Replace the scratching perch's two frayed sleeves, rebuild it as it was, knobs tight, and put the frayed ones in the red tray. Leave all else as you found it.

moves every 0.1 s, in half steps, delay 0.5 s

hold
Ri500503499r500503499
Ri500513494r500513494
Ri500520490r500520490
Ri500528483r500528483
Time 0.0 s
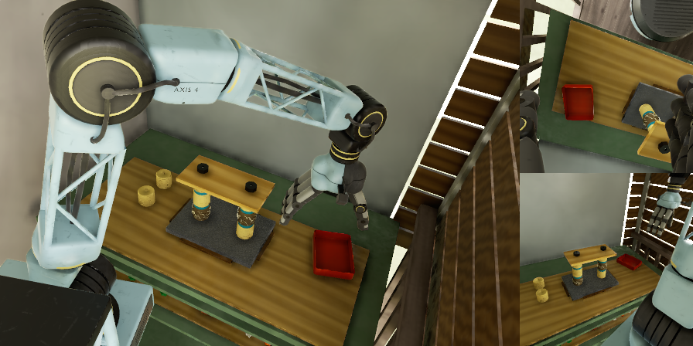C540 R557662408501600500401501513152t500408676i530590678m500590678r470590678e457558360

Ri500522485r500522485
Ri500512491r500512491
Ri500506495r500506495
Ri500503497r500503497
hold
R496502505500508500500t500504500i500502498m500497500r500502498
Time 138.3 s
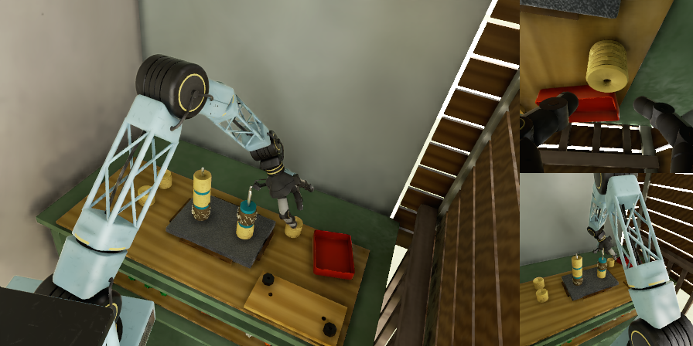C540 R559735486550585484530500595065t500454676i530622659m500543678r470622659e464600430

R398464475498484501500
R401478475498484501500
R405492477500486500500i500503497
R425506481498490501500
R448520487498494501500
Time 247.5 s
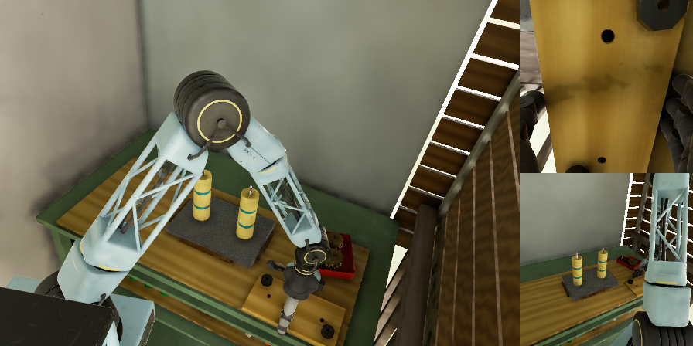C540 R555759409500600500540500592139t500418676i530581679m500580678r470580678e489595400

Rt500519504i500492502m500493502r500492502
Rt500518503i500489502m500490502r500489502
Rt500517502m500489502r500488502
hold
hold
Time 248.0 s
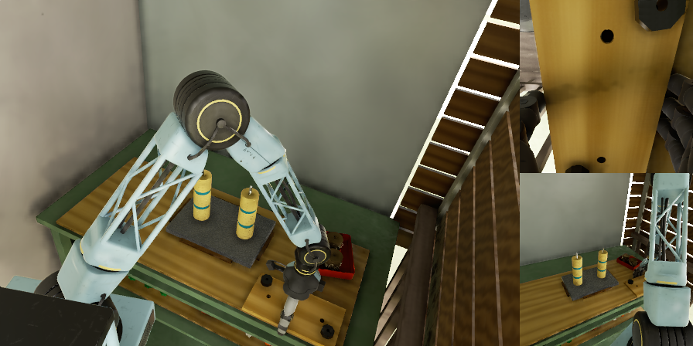C540 R555758409500600500540500592135t500419677i530578679m500578679r470578678e488595401

R499492498
R497480500
R492464496
R484452492
R476432491
R466416495
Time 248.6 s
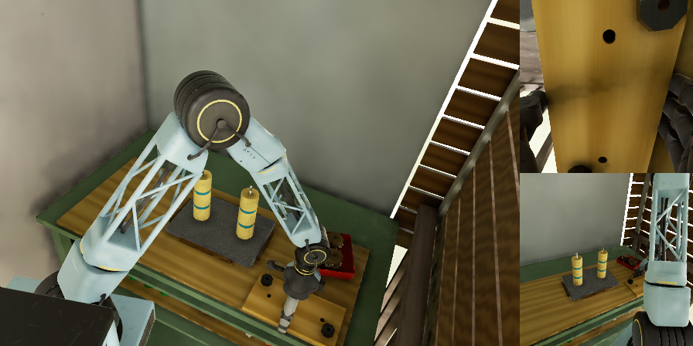C540 R555758409500600500540500592134t500420677i530577679m500577679r470577678e488595400

R455404504
R446400516
R445402530
R443406541
R444412552
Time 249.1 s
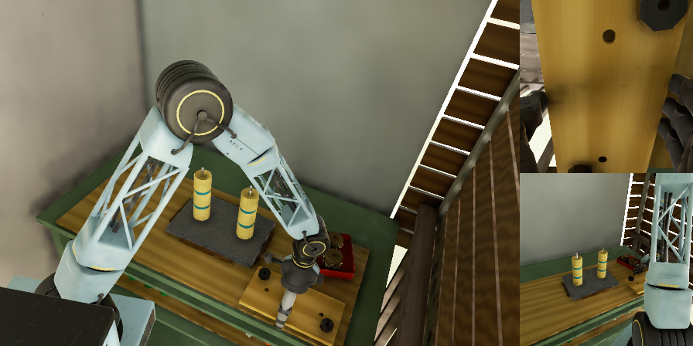C540 R550745408500600500540500591134t500420677i530577679m500577679r470577678e477587395

R444416562
R443422571
R442428576
R443434581
R444440585
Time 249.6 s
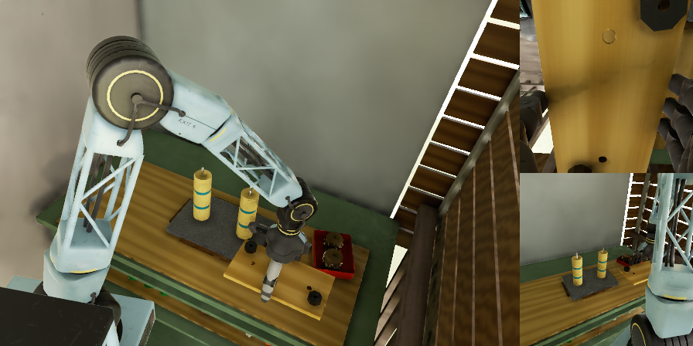C540 R536721416500600500541499591134t500420677i530577679m500577679r470577678e454576384

R445446590
R446450591
R447454593
R447458596500500500500
R447466598
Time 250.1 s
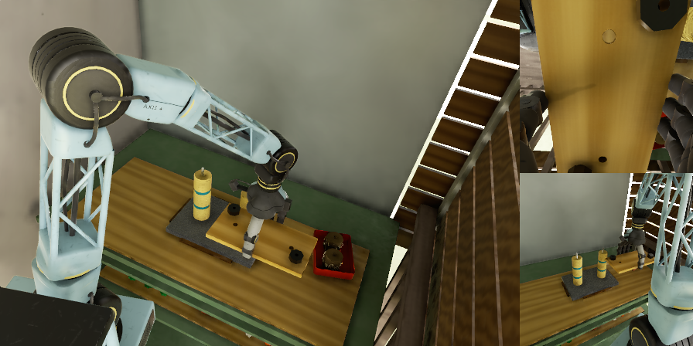C540 R522703435500600500541500591134t500420677i530577679m500577679r470577678e443573376

R448472600
R451480600
R454486598
R460498583
R468508567
